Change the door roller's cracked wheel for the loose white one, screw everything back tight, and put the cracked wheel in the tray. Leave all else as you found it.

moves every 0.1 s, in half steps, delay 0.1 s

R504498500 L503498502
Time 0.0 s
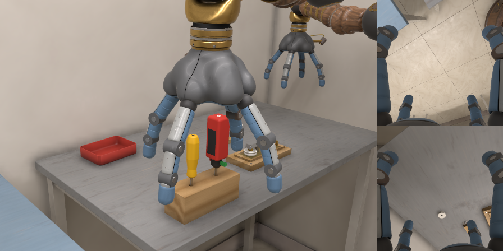C519 R604586637500600500448500415196t500390679i609500679m500609679r391500679e637522539 L508567393500600500552500585196t500610679i610500679m500390679r390500679e574498474

L502496501
L501494498
R502500501 L498492496499502502500
L491488495500504504500e500508493
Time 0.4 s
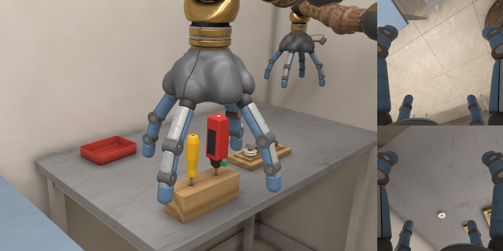C519 R604586637500600500448500415196t500390679i609500679m500609679r391500679e637522538 L508567392500600500553500585196t500610679i610500679m500390679r390500679e574497473

L488484493499506506500e501512491
L484480491498508508500e499512490
L478474490497508510500e497508489
L475470488497510510500e497512485
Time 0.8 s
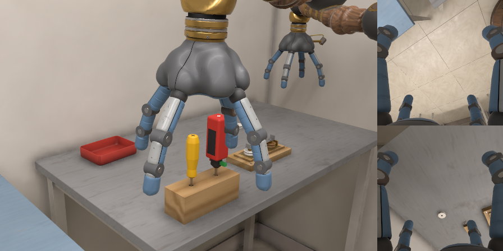C519 R604586637500600500448500415196t500390679i609500679m500609679r391500679e637522539 L504564391495600499557504582196t500610679i610500679m500390679r390500679e573499472

L471468490496514511500e498516483
L468466491496516511500e498516483
L466462491495518513500e498518480
L465460493495518513500e499520478
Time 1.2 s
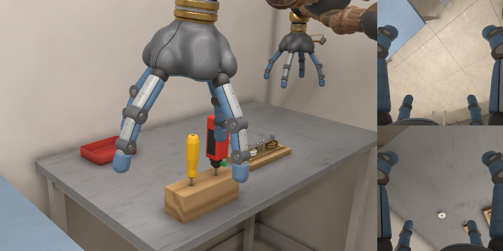C519 R604586637500600500448500415196t500390679i609500679m500609679r391500679e637522539 L496557388488599497565511576196t500610679i610500679m500390679r390500679e573502469

L462458498492522514500e500524477
L460454502492526514500e500522477
L459456506492526514500e501524475
L458456512492528514500e501524475
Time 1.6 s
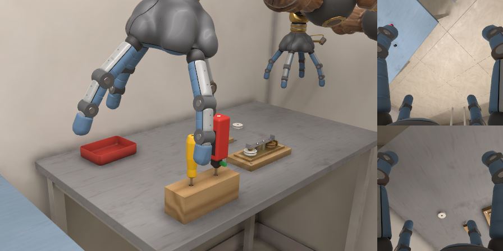C519 R604586638500600500448500415196t500390679i609500679m500609679r391500679e637522539 L486548388478597494575521562196t500610679i610500679m500390679r390500679e573506464

L461460519490532513500e502526473
L463460527491536511500e505528473
L464464534491538511500e506528471
L467470541489540510500e506530471
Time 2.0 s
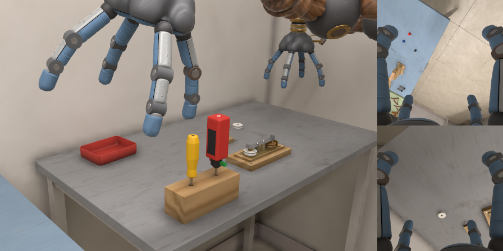C519 R604586637500600500448500415196t500390679i609500679m500609679r391500679e637522539 L477539393469595494586531540196t500610679i610500679m500390679r390500679e573512459

L470478552489542507500e507532472
L476486560490546506500e508532470
L479494567491548504500e510530471
L488504572490548501500e513532470
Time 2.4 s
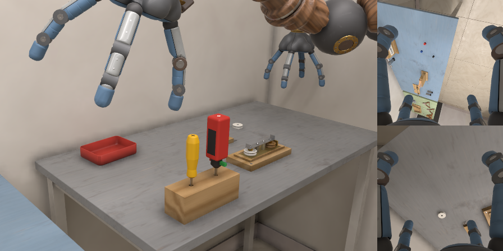C519 R604586638500600500448500415196t500390679i609500679m500609679r391500679e637522539 L470536404463593497593537506196t500610679i610500679m500390679r390500679e575519452

L494512578491550499500e513532470
L500518579492552498500e513530470
L504520576492554498500e511524469
L506516573490556497500e508518467
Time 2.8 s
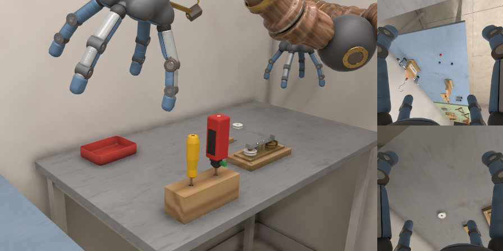C519 R604586638500600500448500415196t500390679i609500679m500609679r391500679e637522539 L468539422465594503588534468196t500610679i610500679m500390679r390500679e578526446

L505508563491556499500e501512463
L502498552490554501500e495504460
L498484538489554503500e489492456
L497474526488554505500e483484453
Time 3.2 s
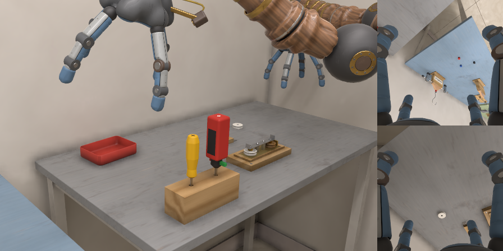C519 R604586637500600500448500415196t500390679i609500679m500609679r391500679e637522539 L468541435468594508568529432196t500610679i610500679m500390679r390500679e579530438

L493466512490554506500e481478449
L492464502487554506500e478472446
L494464494485552505500e481470442
L498472492486550504500e482472443
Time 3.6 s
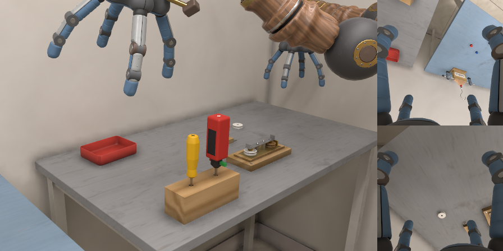C519 R604586637500600500448500415196t500390679i609500679m500609679r391500679e637522539 L466535438469594511533521408196t500610679i610500679m500390679r390500679e576526427

L501478487486548504500e485472443
L506486482486546501500e488474445
L509492480487544499500e490472446
L513500478486544496500e492474447
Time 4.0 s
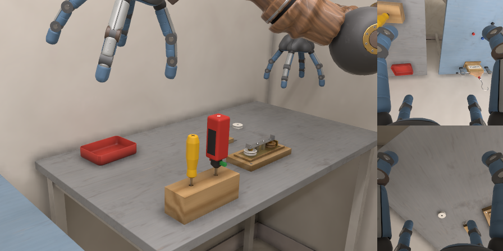C519 R604586637500600500448500415196t500390679i609500679m500609679r391500679e637522539 L466532435472596510498510401196t500610679i610500679m500390679r390500679e573521415

L515506474487542495500e495474449
L517510471490538494500e497476450
L518512469490534494500e500478453
L522516466489532491500e500478456
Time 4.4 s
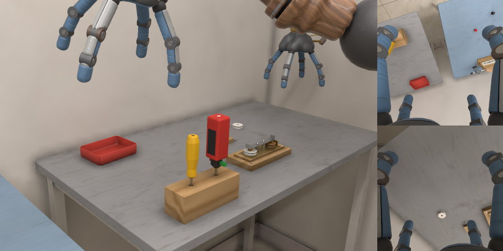C519 R604586637500600500448500415196t500390679i609500679m500609679r391500679e637522539 L469534429479597508468501405196t500610679i610500679m500390679r390500679e573517402

L524518468492530490500e501478459
L525520466492528490500e502482462
L523520465493526491500e502482464
L525518466494524490500e502482469
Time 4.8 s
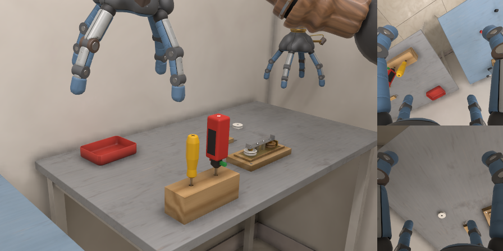C519 R604586637500600500448500415196t500390679i609500679m500609679r391500679e637522539 L474539421487599504447497415196t500610679i610500679m500390679r390500679e574514392

L524518468496522491500e503484471
L524518470496518491500e502486476
L521516473496516491500e502484480
L520514474497514494500e501486482
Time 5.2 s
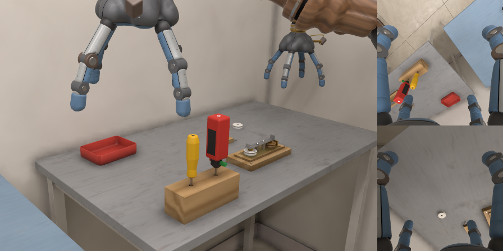C519 R604586637500600500448500415196t500390679i609500679m500609679r391500679e637522539 L478544414494600502434498425196t500610679i610500679m500390679r390500679e576512384

L519512479499512495500e501490487
L517508482499510495500e499490490
L514506487499508495500e497488494
L512504491
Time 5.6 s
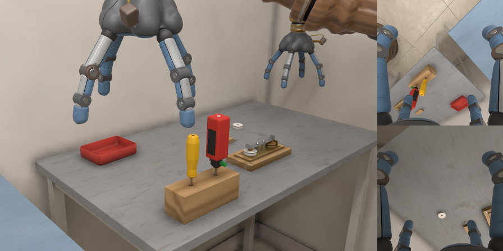C519 R604586637500600500448500415196t500390679i609500679m500609679r391500679e637522539 L482547409499600501427500431196t500610679i610500679m500390679r390500679e577510380

L509500493498502499500
hold
L502496501500500500500
hold
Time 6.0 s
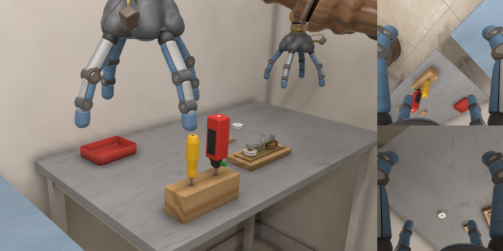C519 R604586637500600500448500415196t500390679i609500679m500609679r391500679e637522539 L483548408500600500426500433196t500610679i610500679m500390679r390500679e578510378

L504498500
L504498500
hold
R502496504
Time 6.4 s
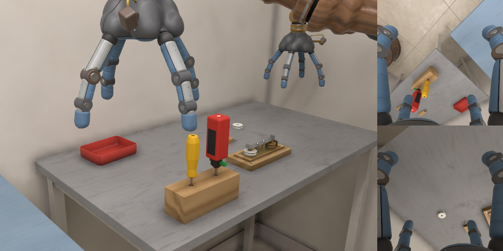C519 R604586637500600500448500415196t500390679i609500679m500609679r391500679e637522539 L482548408500600500426501432196t500610679i610500679m500390679r390500679e578510378

R499494506502502501500e502502508
R496492511502502504500e506508513
R492492514502502504500e508510514
R491490516504502505500e509510517
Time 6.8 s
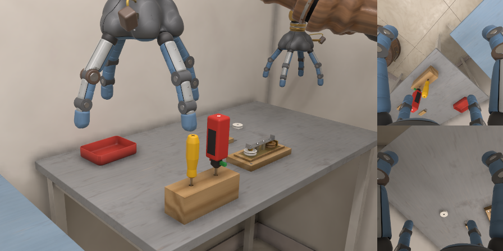C519 R602584639499600501447501415196t500390679i609500679m500609679r391500679e638523540 L482548408500600500426501432196t500610679i610500679m500390679r390500679e578510379

R488490516505502503500e512514519
R485490517504504505500e515516522
R484490516506504506500e516518523
R482490515506502506500e520520526
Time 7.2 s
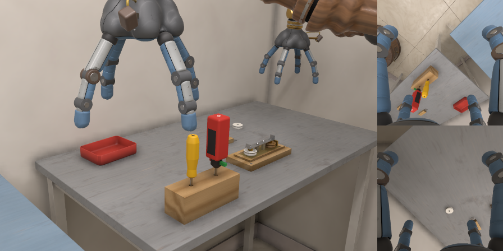C519 R599582643497600505445502417196t500390679i609500679m500609679r391500679e640526543 L482548408500600500426501432196t500610679i610500679m500390679r390500679e578510379

R480494511504502505500e522522527
R480500507503502506500e523524528
R478502501e526526527
R480508495e528526528
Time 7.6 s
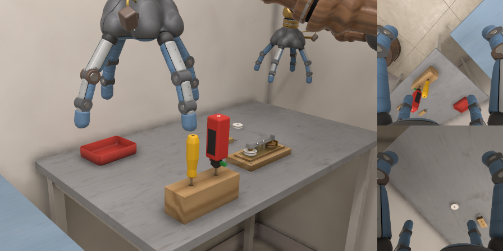C519 R593582645494599508443503418196t500390679i609500679m500609679r391500679e645532548 L482548408500600500426501432196t500610679i610500679m500390679r390500679e578510379

R478516490501502503500e531528525
R475518483500502504500e532526524
R471520474499504506500e531524523
R467518469496506507500e526520522
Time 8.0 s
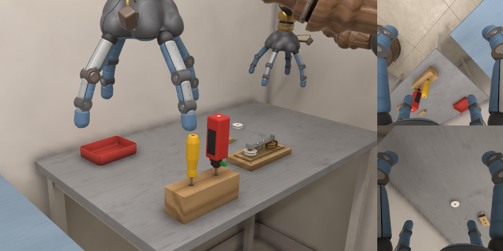C519 R587585642493599509442503418196t500390679i609500679m500609679r391500679e652538553 L482548408500600500426501432196t500610679i610500679m500390679r390500679e578510379

R468510472496508507500e524516523
R476502481499508506500e523512528
R491494495e525510533
R506488506e526508538
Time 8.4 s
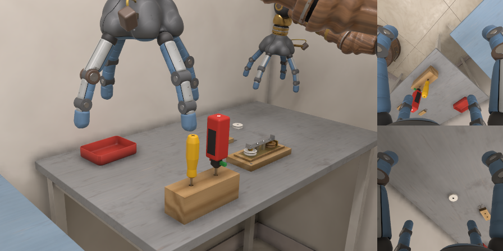C519 R581587636490599508438501422196t500390679i609500679m500609679r391500679e658543557 L482548408500600501426501432196t500610679i610500679m500390679r390500679e578510379

R517484510499498502500e529506542
R523486509499496502500e530506541
R524488507498496499500e529506538
R523494500497496498500e528506535
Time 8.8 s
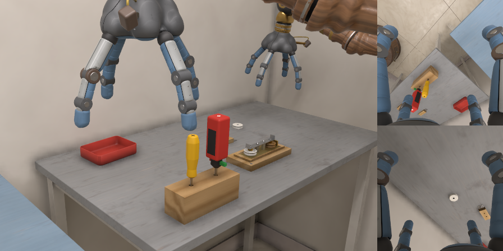C519 R584585638490599509439500421196t500390679i609500679m500609679r391500679e665545565 L482548408500600500426501432196t500610679i610500679m500390679r390500679e578510379

R524500495497494498500e529506533
R526504492498494496500e529504529
R528508488496496495500e527504525
R527510486496496495500e524504523
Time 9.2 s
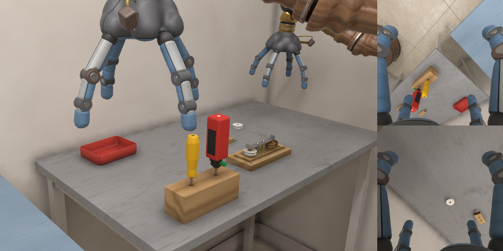C519 R589585636492599507442501419196t500390679i609500679m500609679r391500679e673548572 L482548408500600501426501432196t500610679i610500679m500390679r390500679e578510379

R525510485496494495500e522504522
R524512486496494495500e518502520
R522514485494496494500e516502516
R522512485493496496500e514500513
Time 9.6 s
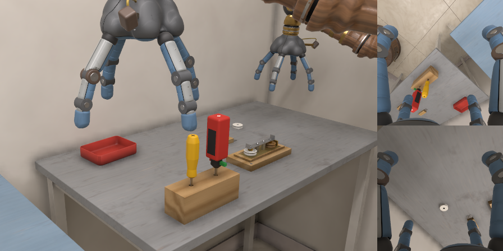C519 R594588633496600504445501416196t500390679i609500679m500609679r391500679e679550575 L482548408500600501426501432196t500610679i610500679m500390679r390500679e578510379

R520510486495496497500e512500512
R516508489498498496500e510500511
R515506490498498496500e506498510
R511504493e503498506
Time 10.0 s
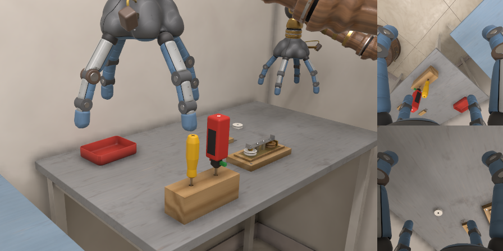C519 R597590630499600501447501415196t500390679i609500679m500609679r391500679e683551577 L482548408500600500426501432196t500610679i610500679m500390679r390500679e578510379

R507504495e500496504
R505502499498500499500e497496505
hold
hold
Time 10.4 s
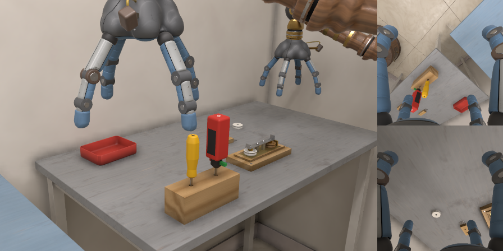C519 R598591629500600500447500415196t500390679i609500679m500609679r391500679e684552578 L482548408500600500426501432196t500610679i610500679m500390679r390500679e578510379

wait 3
R503498502
R506496501
hold
hold
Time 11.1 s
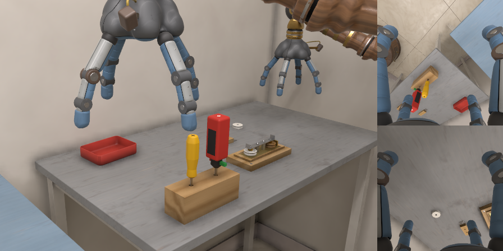C519 R599591629500600500448500415196t500390679i609500679m500609679r391500679e684552578 L482548408500600500426501432196t500610679i610500679m500390679r390500679e578510379

hold
B502501501
B505503505
B511507511
B517510516
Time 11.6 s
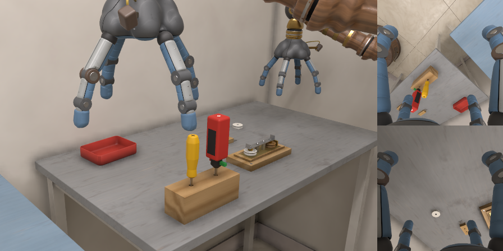C519 R597591628500600500448500415196t500390679i609500679m500609679r391500679e683552578 L482547407500600500427500432196t500610679i610500679m500390679r390500679e577510378

B522513520
B526516525
B531519530
R503498499 B534522533
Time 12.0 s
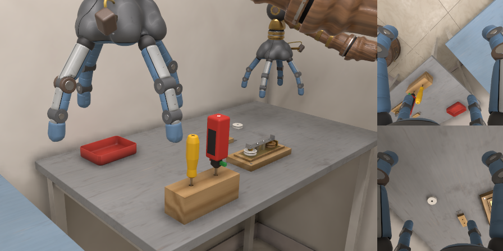C519 R576591621500600500453500412196t500390679i609500679m500609679r391500679e665552576 L475548393500600500431500428196t500610679i610500679m500390679r390500679e572510370

B537524536
B540525539
B542526541
B543527542
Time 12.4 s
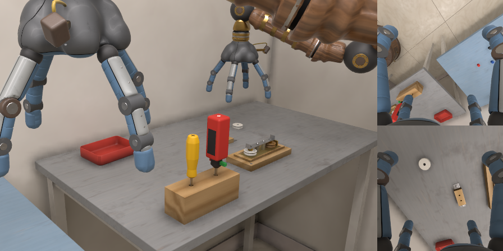C519 R541591604500600500463500407196t500390679i609500679m500609679r391500679e635552569 L466548366500600500439500421196t500610679i610500679m500390679r390500679e564510354

B543528542
B544528543
B543528542
B541526541
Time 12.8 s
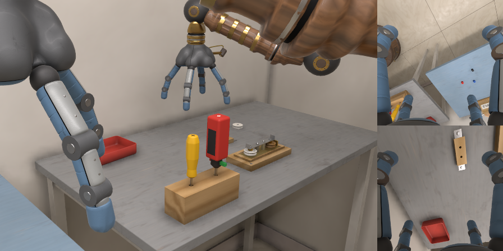C519 R502591579501600500475500403196t500390679i609500679m500609679r391500679e600552556 L458548333500600501450501413196t500610679i610500679m500390679r390500679e558510334

B539525538
B537523536
B534521533
B530518529
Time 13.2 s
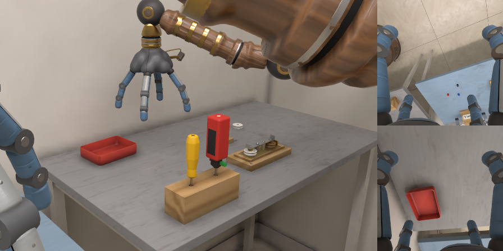C519 R470591552501600500487500401196t500390679i609500679m500609679r391500679e569552541 L455548303500600501461501408196t500610679i610500679m500390679r390500679e554510315

B526516525
B521513520
B516510515
B510506510
